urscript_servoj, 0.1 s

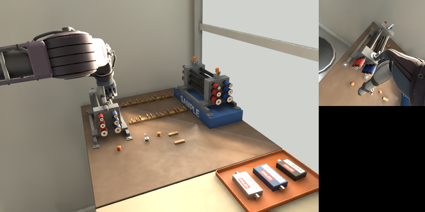R joints 99 41 -109 107 94 -56 -6, 462 -87 158, -10 -28 -96, 34 89 -29, 61, tips 13 -10 103, 8 90 103, 5 37 63, -9 33 56, -18 33 50. Torso joints 698. Base. Camera 197 -841 529, 49 75 -44, 82 -57 -7
servoj([1.7288, 0.7143, -1.8977, 1.8598, 1.6489, -0.9759, -0.1029])
rq_move(61)
set_thumb([0.013, -0.010, 0.103])
set_index([0.008, 0.090, 0.103])
set_middle([0.005, 0.037, 0.063])
set_ring([-0.009, 0.033, 0.056])
set_little([-0.018, 0.033, 0.050])
set_torso([0.698])
set_base([0.000, 0.000, 0.0000])

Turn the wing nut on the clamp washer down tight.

servoj([1.7282, 0.7003, -1.8960, 1.9019, 1.6247, -0.9767, -0.0454])
rq_move(69)
set_index([0.011, 0.085, 0.105])
set_ring([-0.009, 0.033, 0.055])
set_little([-0.017, 0.033, 0.050])
set_base([0.000, 0.000, 0.0001])
